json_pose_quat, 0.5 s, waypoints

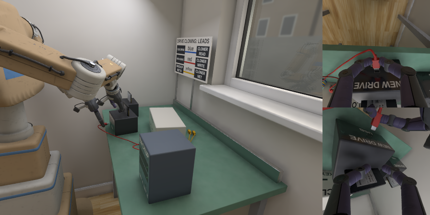R 421 90 127, 19 58 -79, -51 75 43, 22, tips 0 -19 146, 0 19 147. L 344 85 49, 35 4 -94, -9 100 0, 9, tips 0 12 145, 0 -14 146. Base. Camera 301 -818 446, 35 88 -33, 93 -36 4
{"right": {"position": [0.421, 0.090, 0.127], "rotation": [0.170, -0.226, 0.918, 0.276], "gripper": 0.022, "thumb": [0.000, -0.019, 0.146], "index": [0.000, 0.019, 0.147]}, "left": {"position": [0.344, 0.085, 0.049], "rotation": [0.178, -0.043, 0.983, 0.010], "gripper": 0.009, "thumb": [0.000, 0.012, 0.145], "index": [0.000, -0.014, 0.146]}, "base": [0.000, 0.000, 0.000]}

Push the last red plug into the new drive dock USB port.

{"right": {"position": [0.419, 0.089, 0.103], "rotation": [0.166, -0.225, 0.919, 0.279], "gripper": 0.003, "thumb": [0.000, -0.010, 0.146], "index": [0.000, 0.008, 0.147]}, "left": {"position": [0.359, 0.087, 0.047], "rotation": [0.145, -0.046, 0.988, 0.007], "gripper": 0.000, "thumb": [0.000, -0.012, 0.131], "index": [0.000, 0.022, 0.124]}}
